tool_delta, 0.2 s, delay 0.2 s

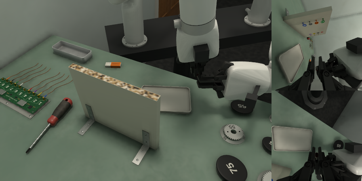R 151 403 484, 16 98 15, 99 -16 0, 7. L 173 422 446, -100 0 2, 0 -98 18, 10. Camera 1339, -4 71 71, 100 6 0

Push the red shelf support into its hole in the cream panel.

R493501498499500500493 L500500500500500500500
